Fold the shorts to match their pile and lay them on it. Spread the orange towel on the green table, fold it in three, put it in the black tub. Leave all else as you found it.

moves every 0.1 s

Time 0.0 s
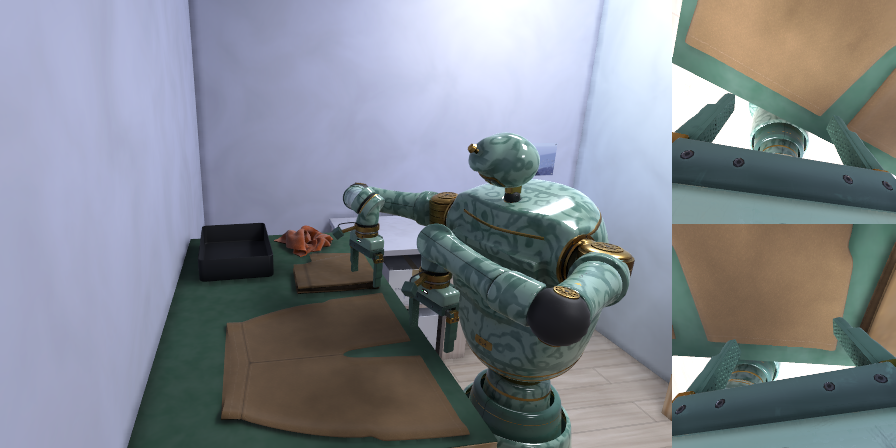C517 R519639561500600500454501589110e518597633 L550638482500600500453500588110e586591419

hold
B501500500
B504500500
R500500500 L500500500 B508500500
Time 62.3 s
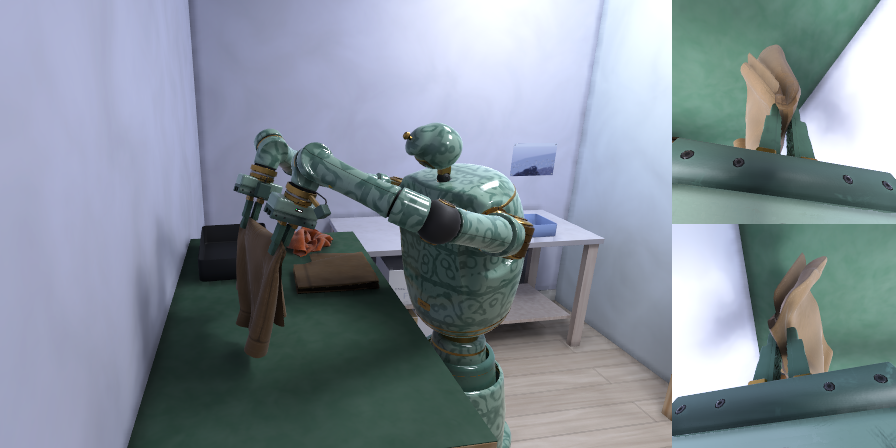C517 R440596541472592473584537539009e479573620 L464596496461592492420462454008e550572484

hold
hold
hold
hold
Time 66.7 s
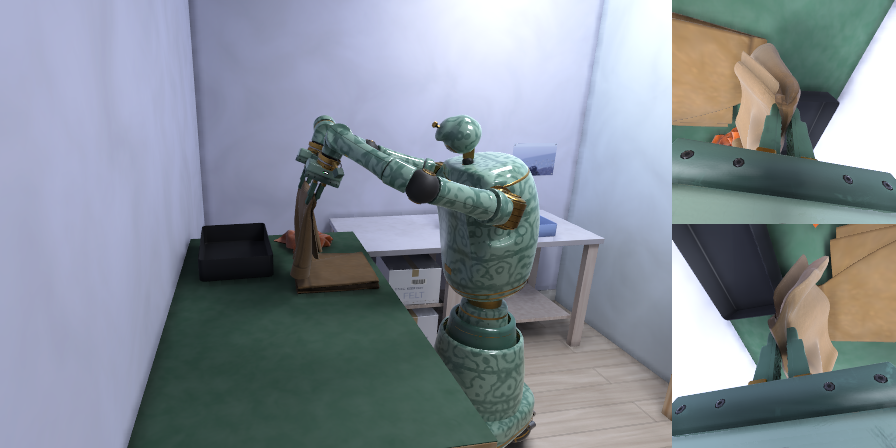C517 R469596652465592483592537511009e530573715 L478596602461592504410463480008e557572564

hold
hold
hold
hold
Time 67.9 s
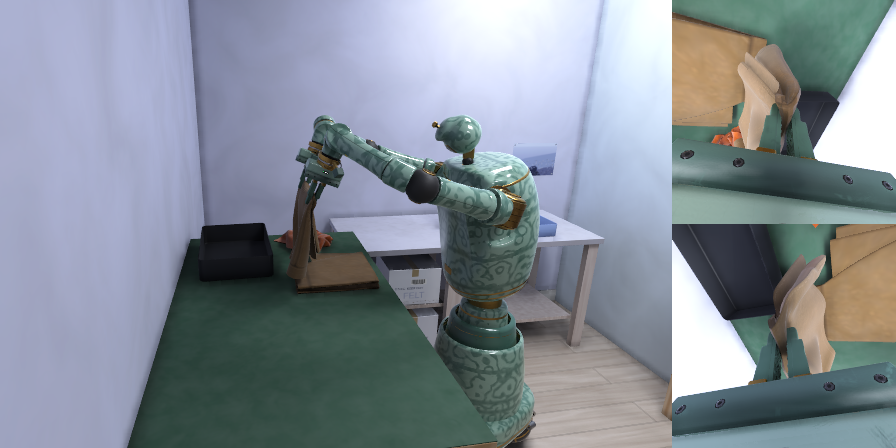C517 R470596652465592483592537511009e530573715 L478596602461592504410463480008e557572564

hold
hold
hold
hold
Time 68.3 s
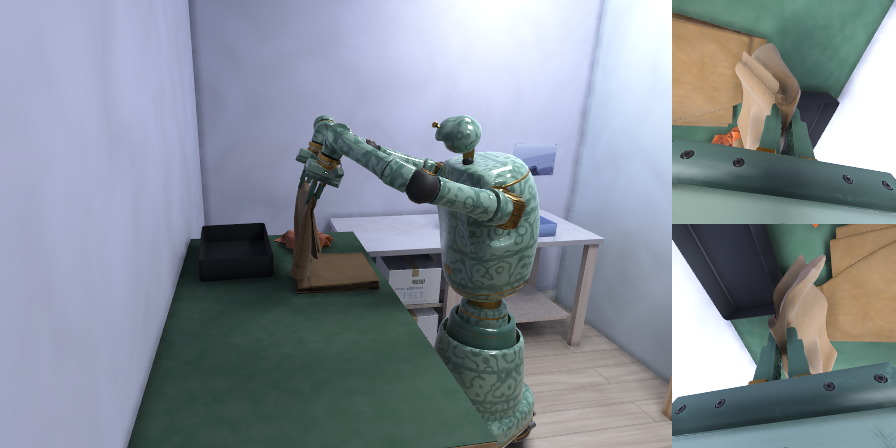C517 R470596652465592483592537511009e530573715 L478596602461592504410463480008e557572564

hold
hold
hold
hold
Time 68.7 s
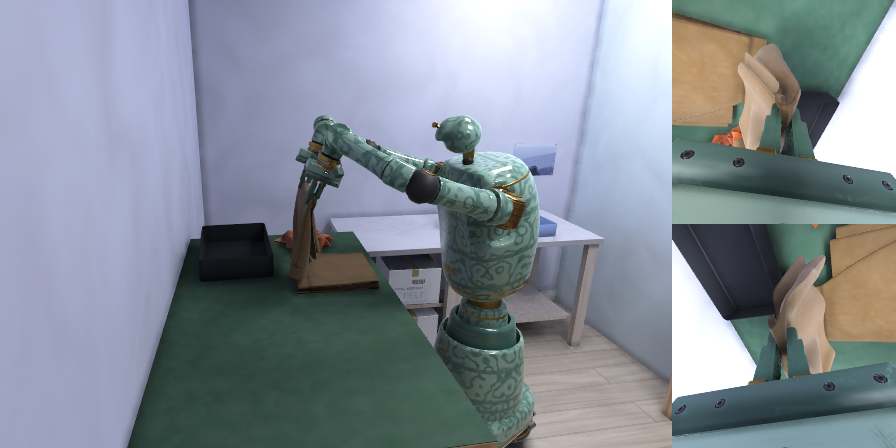C517 R470596652465592483592537511009e530573715 L478596602461592504410463480008e557572564

hold
hold
hold
hold
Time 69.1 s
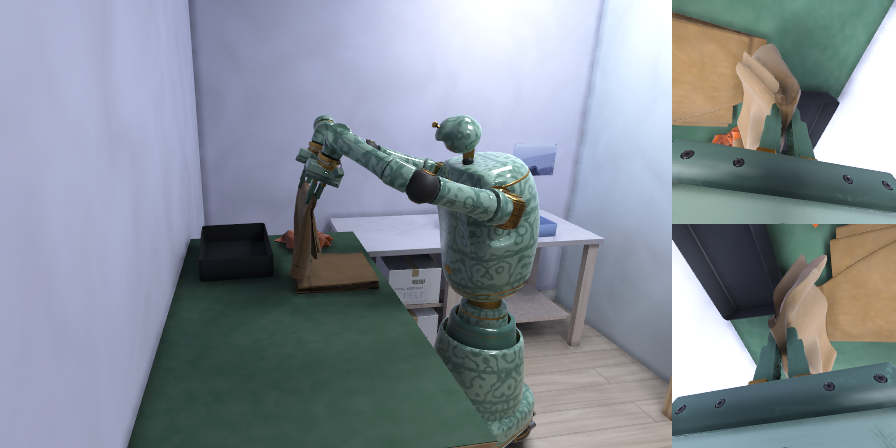C517 R470596652465592483592537511009e530573715 L478596602461592504410463480008e557572564

hold
hold
hold
hold
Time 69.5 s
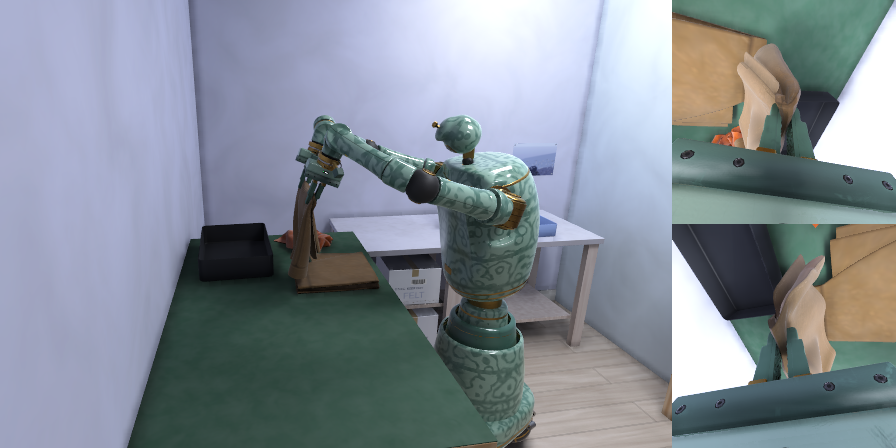C517 R470596652465592483592537511009e530573715 L478596602461592504410463480008e557572564

hold
hold
hold
hold
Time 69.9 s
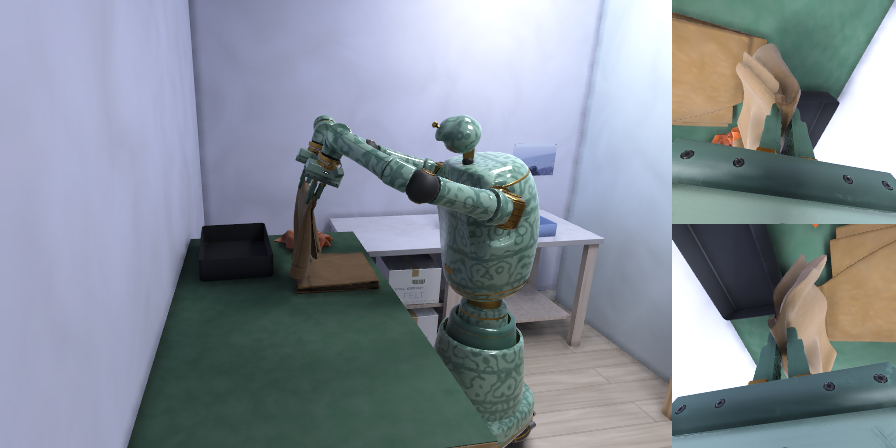C517 R470596652465592483592537511009e530573715 L478596602461592504410463480008e557572564

hold
hold
hold
hold
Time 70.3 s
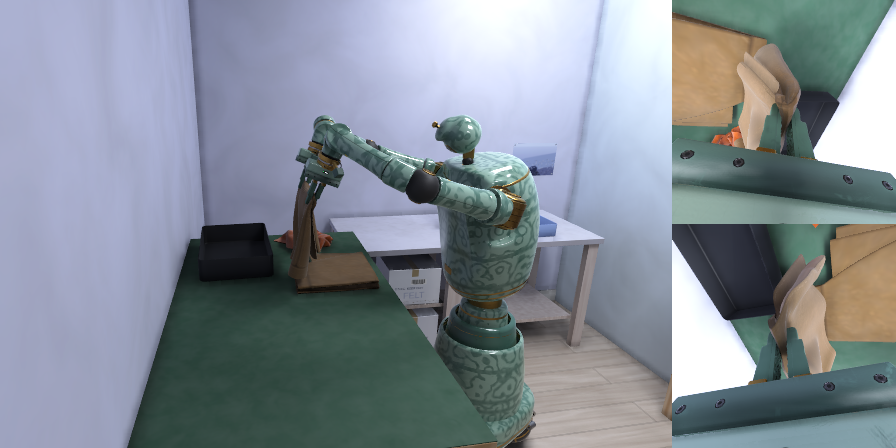C517 R470596652465592483592537511009e530573715 L478596602461592504410463480008e557572564

hold
hold
hold
R498499500 L498499500
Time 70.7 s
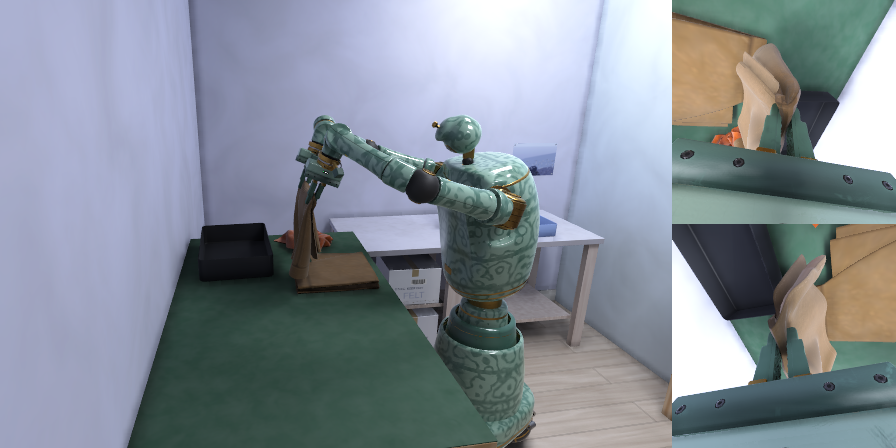C517 R469596652465592483592537511009e530573715 L478596602461592504410463480008e557572564

R495499500500500501500 L495499500500500501500
R490499499499500502500 L490499500500500502500
R486500499499500502500 L486500499500500503500
R484501499499501503500 L484501499500500503500
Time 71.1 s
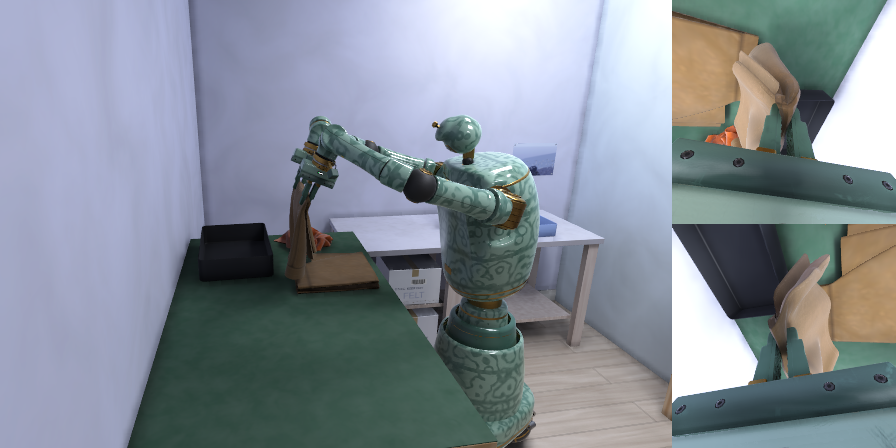C517 R464596652463591482591539511009e530573712 L473596602459591504411460479008e555572567

R483502498 L483502499499500503500
R484503498499500503500 L484503499499500503500
R486503499499500504500 L486504499500500504500
R489504499 L489504499500500504500
